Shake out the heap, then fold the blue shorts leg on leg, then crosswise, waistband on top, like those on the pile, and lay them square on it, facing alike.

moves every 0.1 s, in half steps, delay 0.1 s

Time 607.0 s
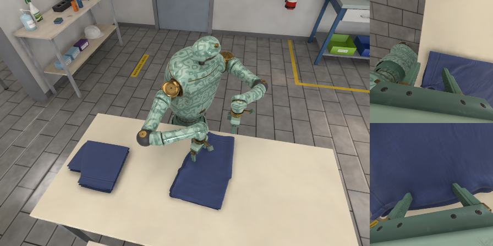C549 R513769428501600499441500420102e442724425 L565746456499600500476500403055e609712509

R469504525
R470502523
R470500523
R471498522
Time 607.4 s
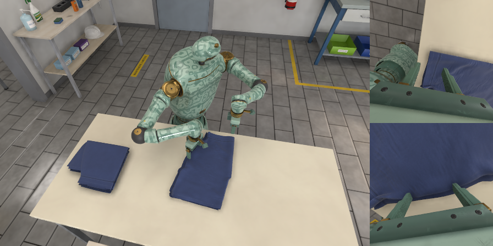C549 R507770433501600499441500420102e435722428 L565746456499600500476500403055e609712509

R475494519
R486488514499496502500
R492482512499494502500
R496476509500494500500
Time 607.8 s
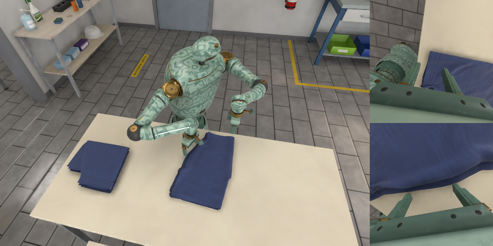C549 R502769437500600499441499419102e430720431 L565746456499600500476500403055e609712509

R497468508
R498462506502496501500
R499456504502494501500
R501456503500494500500
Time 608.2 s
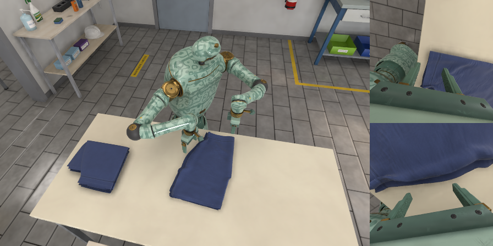C549 R501763439500600499444500417102e430717430 L565746456499600500476500403055e609712509

R499458504500496500500
R499466502500496500500
R500474500
R499486502
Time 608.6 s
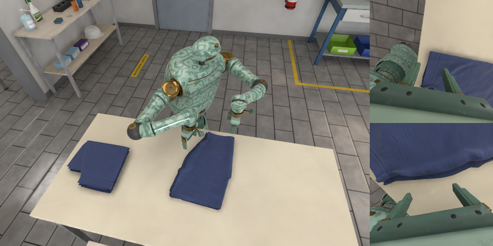C549 R501754439500600499447500415102e431715429 L565746456499600500476500403055e609712509

hold
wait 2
R500500500
R501498498 L502498501 B500500499
R503498499 B500501498
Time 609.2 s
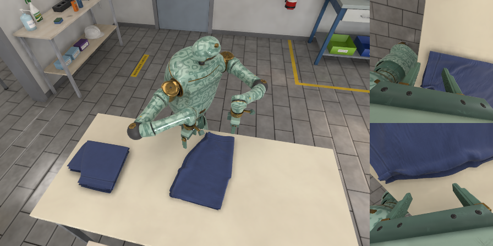C549 R501753439500600500448500415102e432714429 L565746456499600500476500403055e609712509

R504500498500498500500 L502498501 B500502497
R506500499 L503500502500498500500 B499502496
R507498497500498500500 L506500502 B499502495
R505498496500498500500 L504500501500496500500 B499503494
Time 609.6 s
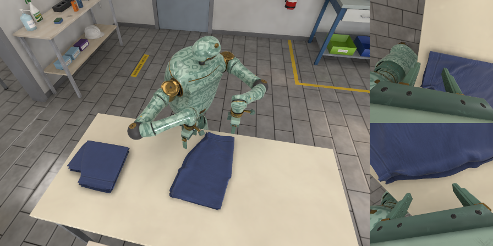C549 R502753439500600500448500415102e432715429 L565746456499600500475500403055e610712509

R506498494500496500500 L506498502 B499504492
R511498495 L508498503500496500500 B499504491
R511498495498496499500 L507498504 B499504491
R510500492498496499500 L508500503500496500500 B499504490
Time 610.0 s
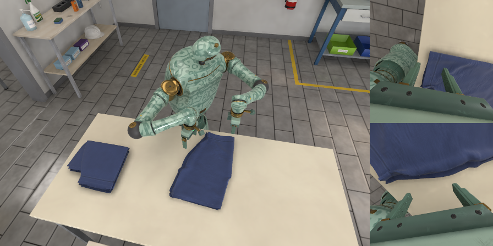C549 R501752439500600500448500415102e432715431 L565746456499600500476500403055e610712508

R512500493500496500500 L508500503500496500500 B499505489
R513500492500494500500 L511498502500494500500 B498506488
R516498491500494500500 L512498503500494500500 B498506487
R516498491500494500500 L512498503500494500500 B498506486
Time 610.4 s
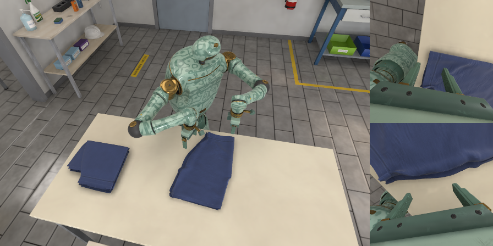C549 R501753439500600500448500415102e432716433 L565746456499600500476500403055e612711507

R515500488500494500500 L511500502500494500500 B499507485
R517500489500494500500 L512500503500494500500 B498508484
R519498489500494500500 L514498504498494499500 B498508483
R519498489498492499500 L514498504498494499500 B498508482
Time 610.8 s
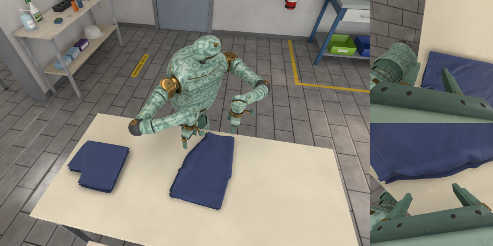C549 R501753439500600500448500415102e432716437 L565746456499600500476500403055e613711506

R518498488498492499500 L515498503500492500500 B498508482
R520500487500492500500 L518500502500492500500 B498509481
R522498486500492500500 L517498504500492500500 B498509480
R522498486500492500500 L517498504500492500500 B498509479
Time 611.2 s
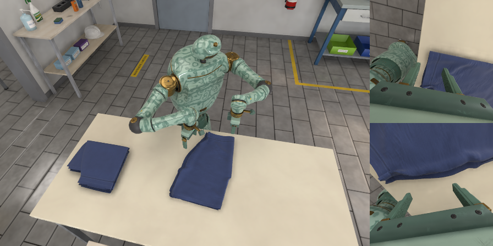C549 R501753439500600500448500414102e432716441 L565746456500600500476500403055e615711504

R522498486500492500500 L517498504500492500500 B497510480
R524498485500492500500 L518500505500492500500 B497510479
R526498486498492499500 L520498506500490500500 B497510478
R524500485498490499500 L518498505500490500500 B498510477
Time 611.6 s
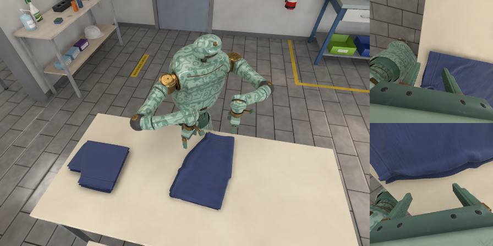C549 R501752439500600500448500414102e432716446 L565746456500600500476500403055e617710503

R523500484500490500500 L519500503500490500500 B498511477
R525498483500490500500 L521500504500490500500 B497511476
R528498483500492500500 L521500504500490500500e513504506 B497511476
R525498483498492499500 L518498505500492500500e514504507 B497511476
